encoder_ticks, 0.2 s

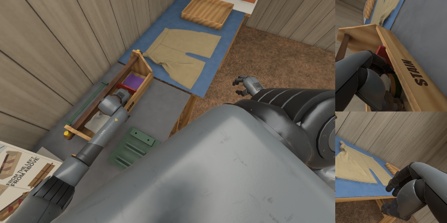R joints -55 21 27 100 -39 21 75, 231 -584 167, 46 -16 -87, 83 -28 49, 25, tips 16 26 124, 25 68 125, 6 68 125, -13 40 66. L joints 32 14 -64 70 4 -36 6, 585 -58 63, 40 19 -90, -45 89 -1, 50, tips 17 -11 124, 26 -78 125, 6 -77 125, -14 -43 56. Torso joints 824. Base. Head -36 64. Camera 100 -36 757, 35 -26 -90, -58 -81 0
1417,2282,2351,3181,1607,2287,2898,25,16,26,124,25,68,125,6,68,125,-13,40,66,2410,2204,1318,2849,2096,1636,2119,50,17,-11,124,26,-78,125,6,-77,125,-14,-43,56,824,0,0,2048,1641,2777

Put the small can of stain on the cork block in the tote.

1417,2283,2351,3181,1607,2287,2898,54,16,10,124,27,84,125,6,84,125,-13,40,66,2411,2203,1318,2846,2096,1637,2119,51,17,-11,124,26,-78,125,6,-78,125,-13,-42,56,824,0,0,2048,1641,2777
